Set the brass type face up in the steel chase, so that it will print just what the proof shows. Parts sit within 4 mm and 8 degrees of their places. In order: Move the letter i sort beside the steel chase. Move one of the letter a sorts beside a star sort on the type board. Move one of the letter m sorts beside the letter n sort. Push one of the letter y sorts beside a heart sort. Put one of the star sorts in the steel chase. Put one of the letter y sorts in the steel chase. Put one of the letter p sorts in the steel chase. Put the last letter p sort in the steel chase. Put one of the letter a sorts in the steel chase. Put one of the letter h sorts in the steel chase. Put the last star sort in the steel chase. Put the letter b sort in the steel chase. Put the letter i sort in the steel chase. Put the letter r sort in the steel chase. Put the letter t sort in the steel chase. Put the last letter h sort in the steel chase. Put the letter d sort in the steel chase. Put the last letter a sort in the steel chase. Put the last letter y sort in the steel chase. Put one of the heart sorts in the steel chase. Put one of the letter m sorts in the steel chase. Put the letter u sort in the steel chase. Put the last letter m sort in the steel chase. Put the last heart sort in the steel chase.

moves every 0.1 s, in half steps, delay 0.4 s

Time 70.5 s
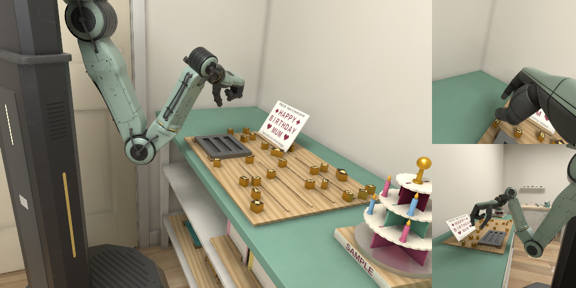C523 R506577544499588547575470559014t519533649i521579650m508553590r487548580e440609496

B500500565
B500500563
B500500560
B500500557
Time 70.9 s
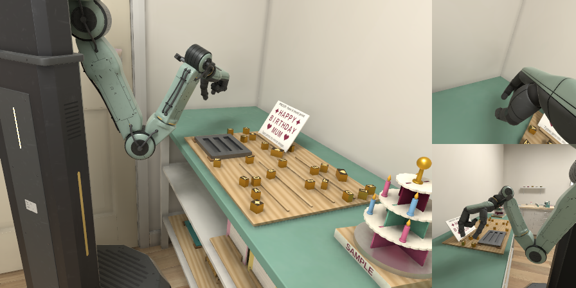C523 R491577566489588545561470573014t519533649i521579650m508553590r487548580e437609505

B500500553
B500500547
R501500498 B500500541
B500500536
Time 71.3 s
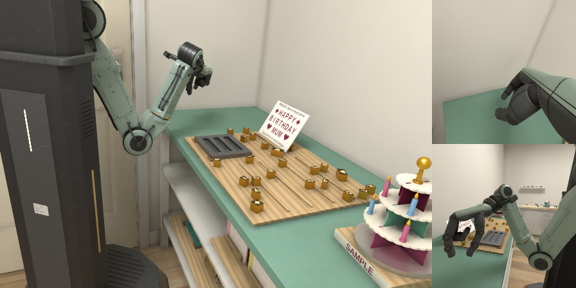C523 R470577585480588542544470584014t519533649i521579650m508553590r487548580e430609515

B500500529
B500500522
B500500514
R503500499 B500500507
